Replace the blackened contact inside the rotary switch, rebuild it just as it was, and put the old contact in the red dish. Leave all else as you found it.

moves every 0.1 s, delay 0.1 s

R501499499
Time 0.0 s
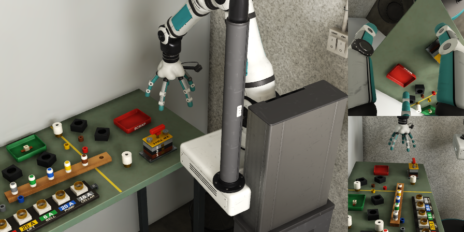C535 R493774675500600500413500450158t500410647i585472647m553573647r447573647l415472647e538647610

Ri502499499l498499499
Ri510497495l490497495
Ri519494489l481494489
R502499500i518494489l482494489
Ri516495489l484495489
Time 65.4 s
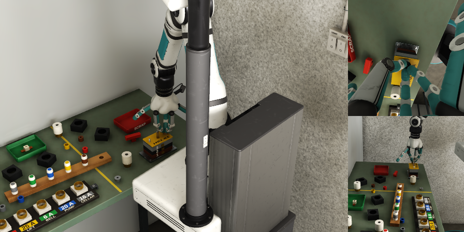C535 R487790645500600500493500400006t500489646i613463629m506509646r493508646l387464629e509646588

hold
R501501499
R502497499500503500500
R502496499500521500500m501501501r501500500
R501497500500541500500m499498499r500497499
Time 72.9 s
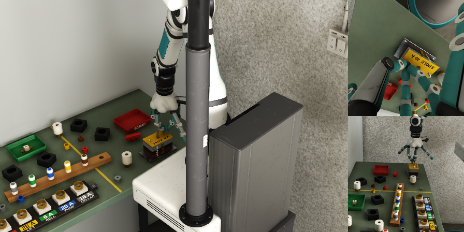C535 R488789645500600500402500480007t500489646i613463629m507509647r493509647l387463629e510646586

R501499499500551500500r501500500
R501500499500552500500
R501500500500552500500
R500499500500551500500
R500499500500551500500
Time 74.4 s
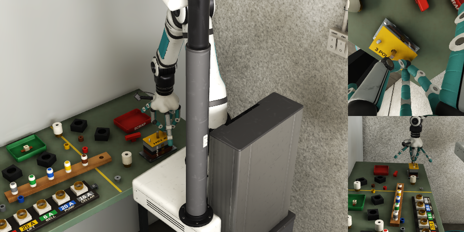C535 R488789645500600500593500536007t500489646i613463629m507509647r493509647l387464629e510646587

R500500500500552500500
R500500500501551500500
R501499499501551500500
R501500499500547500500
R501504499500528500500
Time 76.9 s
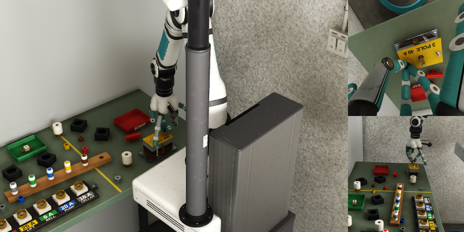C535 R487790645499600500408499539006t500489646i613463629m507509647r493509647l387464629e509646588

R502504499500447499500t500499501
R502504499500447499500
R502504499500447500500
R503504499500448500500r503500500
R503504499500448499500
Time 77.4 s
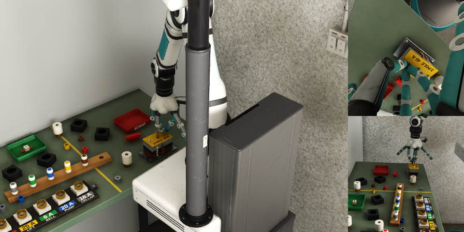C535 R487790645499600500412499453006t500489646i613463629m507509647r493509647l387464629e509646588

R502504499500447499500r504499499
R502504500500447500500
R502504500500448500500t500499501m499499500
R502504500500465499500
R502505500500486499500
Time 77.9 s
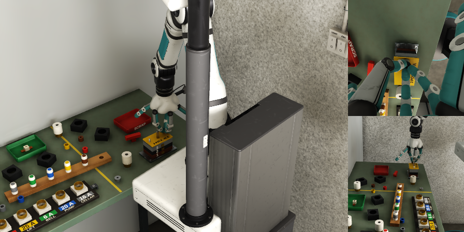C535 R487790645500600500487500401006t500489647i613463629m507509647r493509647l387464629e509646587

Rm499499499
R502505500500499500500
hold
R502504500r505500499
R502501500t500498501
R503496500500501500500
R503495500500517500500
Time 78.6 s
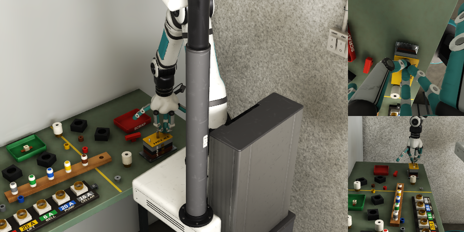C535 R487789645500600500493500400007t500489647i613463629m507509647r493509647l387464629e509646587

R502497500500538500500t500500499m499500500r502499499
R501499500500549500500t500501499r500499499
R500499500500551500500r499499499
R500499499500551500500t500501500
R501500499500552500500
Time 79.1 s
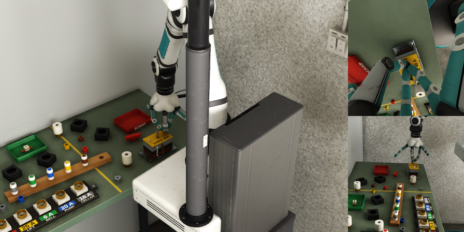C535 R488788645500600500425500434007t500488647i613463629m507509647r493509647l387464629e510646586

R501500500500552500500
R501500500500552500500r501500500
R501499499500551500500
R501499499500551500500
R500500500500552500500
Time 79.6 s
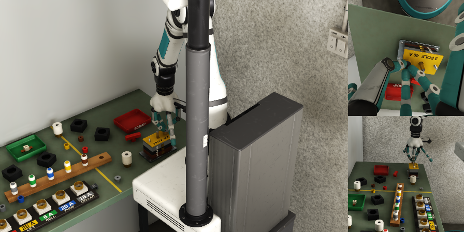C535 R488788645500600500404500527007t500489647i613463629m507509647r493509647l387464629e510645586

R500500500500552500500
R501500500500551500500
R501499499500551501500
R501499499500552501500
R501499500500552500500
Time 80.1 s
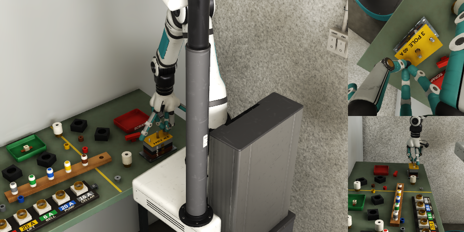C535 R488788645500600500470500596007t500489647i613463629m507509647r493509647l387464629e510646586

R501500500500551500500
R501500500500551500500
R501499499500552500500
R501499499500552500500
R501500499500551500500
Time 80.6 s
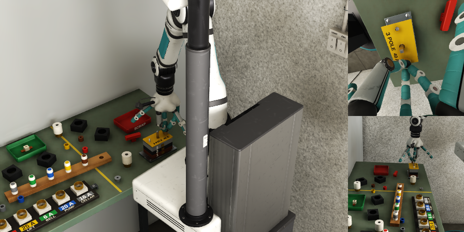C535 R488788645500600500564500577007t500489647i613463629m507509647r493509647l387464629e510646586

R500500500500551500500
R500499500500552500500
R501499500500552500500
R501499500501551500500
R501499499501551500500
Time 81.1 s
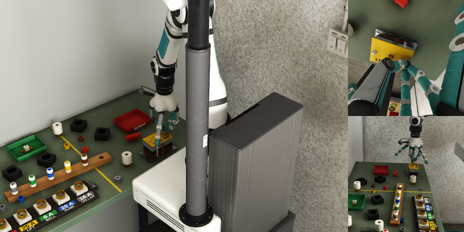C535 R488788645500600499600500498007t500489647i613463629m507509647r493509647l387464629e510646587

R501499499500552500500
R501502500500540500500
R501507500500518500500
R500507499500492500500
R500505500500467500500
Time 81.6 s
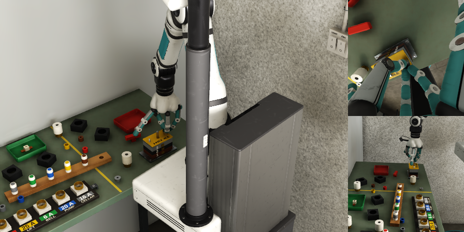C535 R488789645500600500572500430007t500489647i613463629m507509647r493509646l387464629e510646587

R501504500500453500500
R501504500500448501500
R501504500500447501500
R501504500500447500500t500501499r501502501
R500504499500447500500r500502502
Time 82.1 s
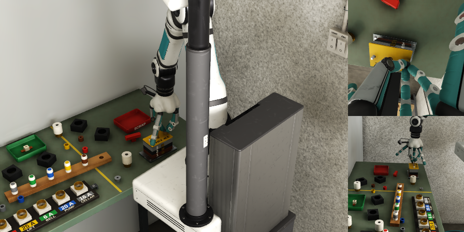C535 R488789645500600500600500504006t500488647i613463629m507509647r493508646l387464629e510646587

R500504499500447500500r500503502
R501504499500447500500
R501504499500447500500
R501504499500447500500r499504503
R501504499500447500500
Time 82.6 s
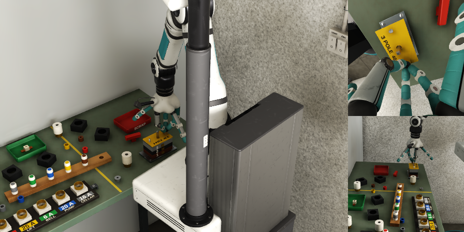C535 R488789645500600500551499586006t500488647i613463629m508509647r494507645l387464629e510646587

R501504498499447500500t500502499
R501504498499447500500
R501504498499447500500r498505503
R501504498499447500500
R501505498499447500500t500502500m498499499r498506504
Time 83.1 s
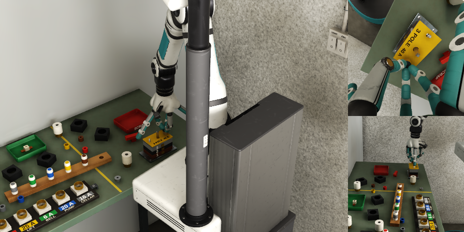C535 R488789646500600501447499585006t500489646i613463629m508510647r495507646l387464629e510646587

R501505498500448500500r497506504
R502505498500448499500
R502505498499447499500r497507504
R502505498499447499500r496507504
R502505498499447499500
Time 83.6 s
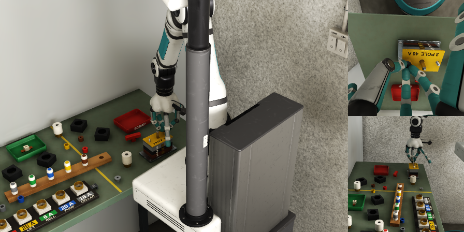C535 R487789646500600501400500503006t500490647i613463629m508511648r495508646l387464629e510646587

R502505498499447499500t500500499m498497498r496507504
R502505498499447500500t500499500m498497498r496507504
R502505498500447500500
R503505499500447499500m499498499r496508504
R503505499500447499500
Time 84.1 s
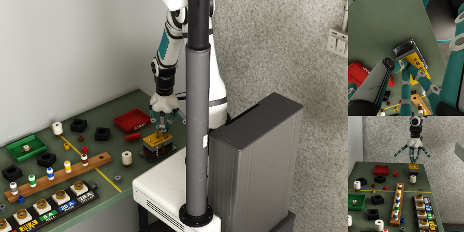C535 R487789645499600500443500418006t500489646i613463629m507510647r494508646l387464629e510646587

R502505499500453499500
R502505499500473499500
Rr497508504
hold
hold
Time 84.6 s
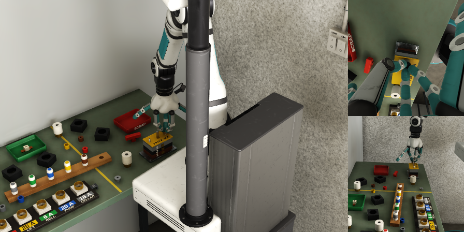C535 R487789645500600500492500400007t500489647i613463629m508510647r493508646l387464629e510646587

R502501499
R502497499500503500500r497509504
R502496499500521500500r498509504
R501498499500541500500r500501501
R501499499500549500500r502495498
R501500499500551500500r503493497
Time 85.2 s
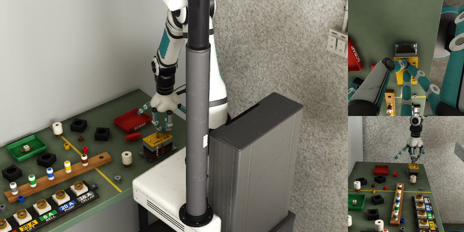C535 R488788645500600500461500408011t500489647i613463629m507509647r491516650l387464629e510646586

R501500500500552500500
R501500500500552500500
R501499500500551500500
R501499499500551500500
R500499499500552500500
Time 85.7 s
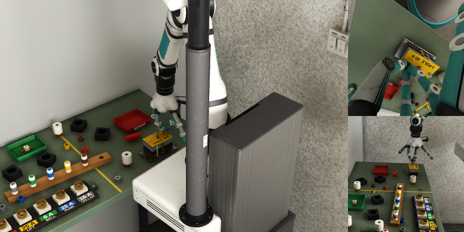C535 R488788645500600500400500492007t500489647i613463629m507509647r493510648l387464629e510645586

R500500499500552500500
R501500500500552500500
R501500500500551501500
R501499500500551501500
R501499499500552500500
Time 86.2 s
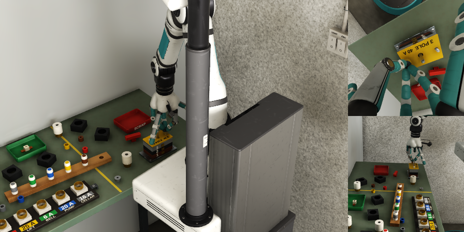C535 R488788645500600500431500573007t500489647i613463629m507509647r493510648l387464629e510646586

R501499500500552500500
R501500500500551500500
R501500500500551501500
R500499499500552501500
R501499499500552500500
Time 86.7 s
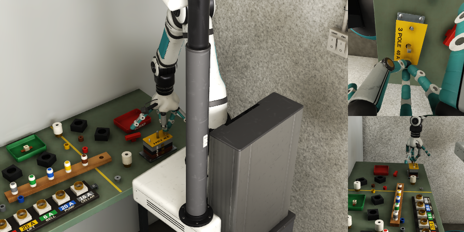C535 R488788645500600500523500597007t500489647i613463629m507509647r493510648l387464629e510646586

R501500499500551500500
R501500500500551500500
R501499500500552500500
R501499500500552500500
R501499499500551500500
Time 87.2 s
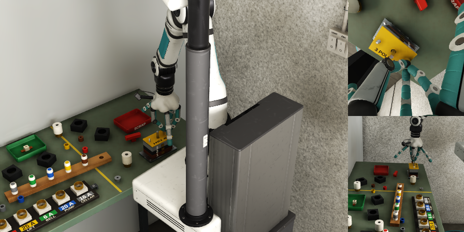C535 R488788645500600500594500533007t500489647i613463629m507509647r493510648l387464629e510646586

R500500499500551500500
R500500500500552500500
R501499500501551500500
R501502499501536500500
R501507499
